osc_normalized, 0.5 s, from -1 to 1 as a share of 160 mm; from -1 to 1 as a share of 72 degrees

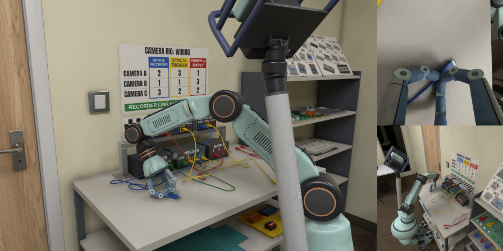R 378 246 855, -52 -19 -83, -69 67 28, 2, tips 0 -10 132, 6 3 130, -8 6 132. Base. Camera -403 773 1296, 77 -61 -20, -62 -79 0

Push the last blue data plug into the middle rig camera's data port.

[-0.003, -0.001, 0.105, 0.000, 0.000, 0.000, 1.00, 0.000, 0.000, 0.000, 0.000, 0.000, 0.000, 0.000, 0.000, 0.000, 0.000, 0.000, 0.000]
